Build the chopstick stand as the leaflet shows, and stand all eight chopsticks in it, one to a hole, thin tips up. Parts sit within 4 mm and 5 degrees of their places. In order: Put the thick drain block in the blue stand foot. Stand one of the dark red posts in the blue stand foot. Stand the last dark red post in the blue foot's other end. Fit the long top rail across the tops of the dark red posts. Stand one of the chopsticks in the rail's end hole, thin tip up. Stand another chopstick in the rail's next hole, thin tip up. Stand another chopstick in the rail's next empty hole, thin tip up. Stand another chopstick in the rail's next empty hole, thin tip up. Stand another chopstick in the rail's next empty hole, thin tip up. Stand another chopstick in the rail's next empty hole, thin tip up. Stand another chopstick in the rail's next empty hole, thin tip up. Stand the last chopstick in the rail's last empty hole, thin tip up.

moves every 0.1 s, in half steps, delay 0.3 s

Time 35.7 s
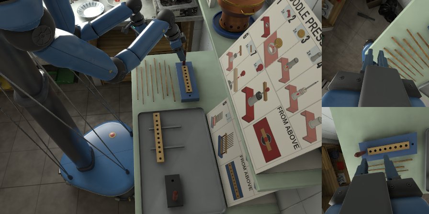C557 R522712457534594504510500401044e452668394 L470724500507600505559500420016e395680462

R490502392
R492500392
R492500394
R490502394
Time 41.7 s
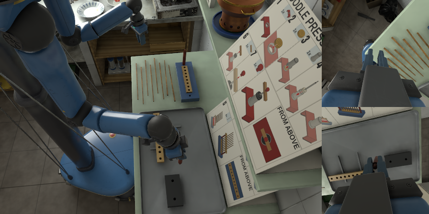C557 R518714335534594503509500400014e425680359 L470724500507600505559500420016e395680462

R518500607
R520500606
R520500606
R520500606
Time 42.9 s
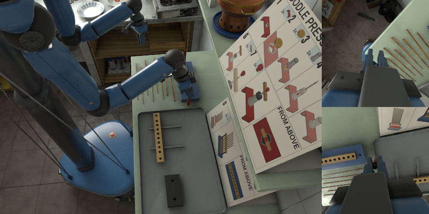C557 R530714406534594503509500400014e442678369 L470724500507600505559500420016e395680462

R500522512
R500514500
hold
hold
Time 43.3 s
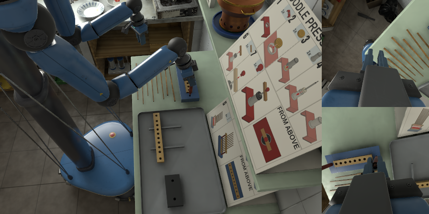C557 R533717422534594503509500400014e448675376 L470724500507600505559500420016e395680462

hold
hold
R500502498
hold
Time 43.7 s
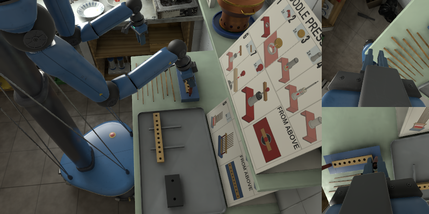C557 R533718422534594503509500400014e448675376 L470723499507600505559500420016e395680462

R500504500
R500506500
R500510500
R500514500
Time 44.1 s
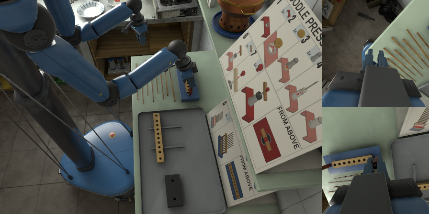C557 R533719421534594503509500400014e448675375 L470724500507600505559500420016e395680462

R500516500
R498514500
R498510500
R500506500
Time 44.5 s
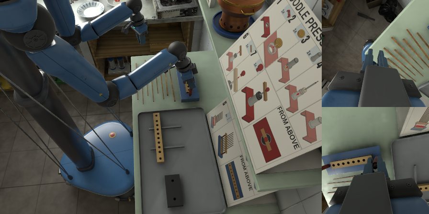C557 R533721421534594503509500400014e448675375 L470724500507600505559500420016e395680462

hold
hold
R500500500500500500522
hold
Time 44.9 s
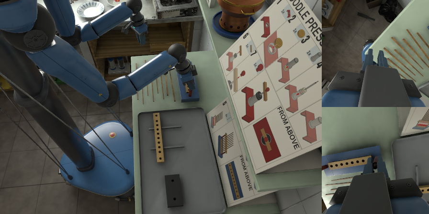C557 R533723422534594503509500400014e447675375 L470724500507600505559500420016e395680462

hold
hold
hold
hold
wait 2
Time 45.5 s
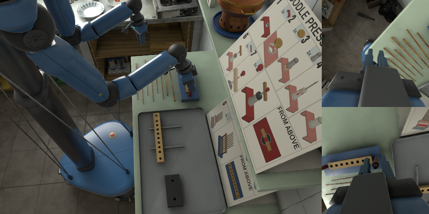C557 R533724422534594503509500400037e447675375 L470724500507600505559500420016e395680462

hold
hold
R492482499
R484462496500498500514
R474452486498490502500
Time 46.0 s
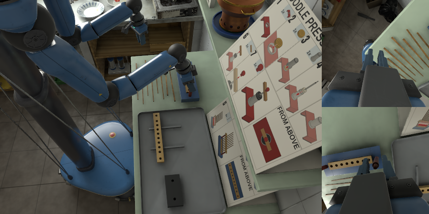C557 R533724422534594503509500400036e447675375 L470724500507600505559500420016e395680462

R465454477496482503500
R466476467495474505500
R471502462495468505500
R473516460493466505500
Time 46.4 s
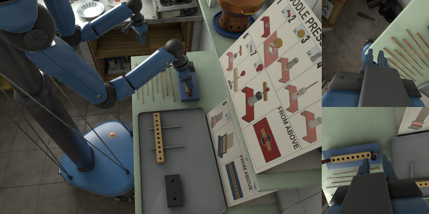C557 R529715420533594504514499401036e445676374 L470724500507600505559500420016e395680462

R475516458493466505500
R473516460493466505500
R473516460493468505500
R473514460493468505500
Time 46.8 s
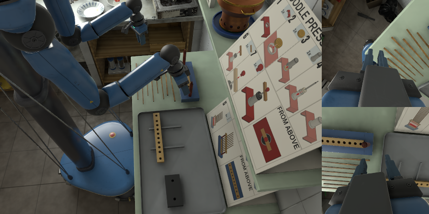C557 R523715412529596507535496406050e439678369 L470724500507600505559500420016e395680462

R471514460493466505500
R471516458493466505500
R473516458493466505500
R473516460491466505500
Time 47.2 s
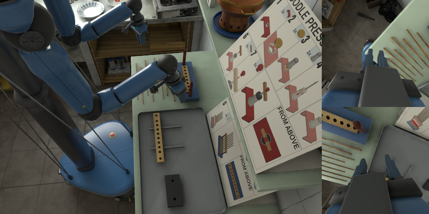C557 R516719402522597509560494421050e434679364 L470724500507600505559500420016e395680462

R473516460491466505500
R473516458493466505500
R473516458493466507500
R473514458493466507500
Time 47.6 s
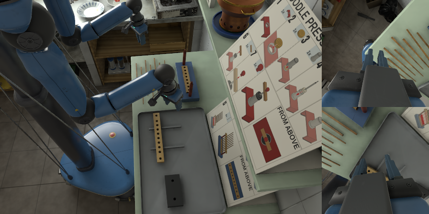C557 R510723393516598509579492440050e428680361 L470724500507600505559500420016e395680462

R473514458493466505500
R473516458493466505500
R473516458493468505500
R471514458493468505500
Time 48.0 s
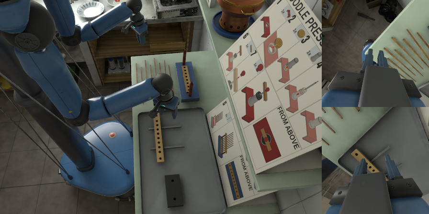C557 R504726384509599507593494463050e423680359 L470724500507600505559500420016e395680462

R473514458491466505500
R475514460493468505500
R476512465493472505500
R484510472496478503500
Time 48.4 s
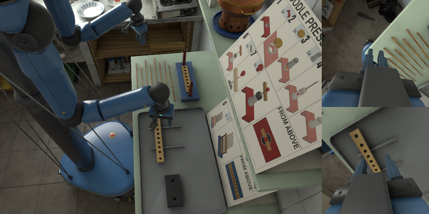C557 R498730374504600504599497488050e418680358 L470724500507600505559500420016e395680462

R488506482498486502500
R495502491498494500500
R500500498498498500500
hold
